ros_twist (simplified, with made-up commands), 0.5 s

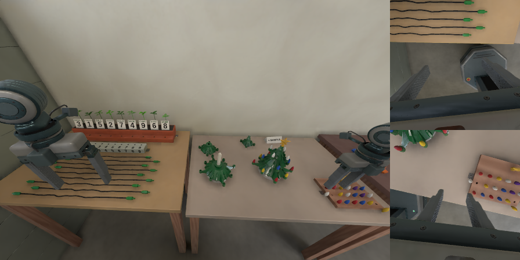R 374 -626 878, 0 1 -100, -7 -100 -1, 56. L 416 300 1014, 0 0 -100, 0 -100 0, 128. Base. Camera 140 -12 1372, 81 -10 -58, -12 -99 0

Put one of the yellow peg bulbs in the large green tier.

right_twist: {linear: {x: -0.072, y: -0.221, z: -0.048}, angular: {x: -0.01, y: 0.01, z: -0.10}}
right_gripper: {position: 0.056}
left_twist: {linear: {x: 0.000, y: -0.001, z: 0.000}, angular: {x: 0.00, y: 0.00, z: 0.00}}
left_gripper: {position: 0.128}
cmd_vel: {linear: {x: 0.000, y: 0.000}, angular: {z: 0.000}}
